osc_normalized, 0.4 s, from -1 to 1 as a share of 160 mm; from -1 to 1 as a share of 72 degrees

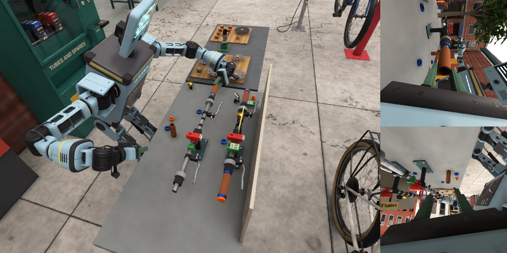R 357 -432 229, 17 78 -60, -97 1 -25, 52. L 546 228 129, -24 -97 -6, -26 1 96, 30. Base. Camera 804 -928 987, -26 65 -72, 95 31 -6

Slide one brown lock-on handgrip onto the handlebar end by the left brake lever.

[0.000, 0.000, 0.000, 0.000, 0.000, 0.000, 0.06, -0.002, -0.107, -0.002, -0.002, 0.002, 0.000, 1.00, 0.000, 0.000, 0.000]
